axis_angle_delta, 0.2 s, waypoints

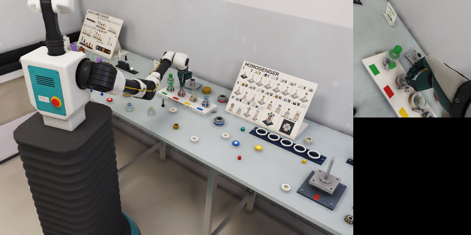R 690 -291 99, 0 0 -100, 100 9 0, 4, tips 15 35 124, 23 55 125, 7 55 125, -10 41 61, -22 40 56. Base. Camera -993 -837 1017, 79 27 -55, 34 -94 2

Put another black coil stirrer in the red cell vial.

position: 0.0 0.0 0.0; gripper: 0.0; thumb: 0.0 0.4 -0.2; index: 0.0 -0.2 -0.1; middle: 0.0 -0.2 -0.1; ring: 0.0 0.0 0.0; little: 0.0 -0.1 0.0
base: 0.0 0.0 0.0
